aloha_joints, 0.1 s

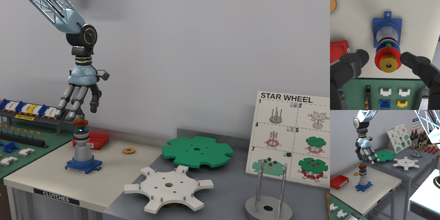R joints -19 28 -23 108 14 47 171, 680 9 240, 0 -1 -100, -100 3 0, 48, tips 0 -37 176, 30 124 157, 0 34 178, -30 124 157. Torso joints 536. Base. Camera -260 -703 595, 88 37 -29, 39 -92 1
[-0.328, 0.482, -0.393, 1.885, 0.237, 0.819, 2.979, 0.31, 0.000, -0.037, 0.176, 0.030, 0.124, 0.157, 0.000, 0.034, 0.178, -0.030, 0.124, 0.157, 0.536, 0.000, 0.000, 0.000]

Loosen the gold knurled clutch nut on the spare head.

[-0.355, 0.486, -0.414, 1.890, 0.252, 0.816, 2.974, 0.30, 0.000, -0.036, 0.176, 0.030, 0.124, 0.157, 0.000, 0.032, 0.177, -0.030, 0.124, 0.158, 0.536, 0.000, 0.000, 0.000]
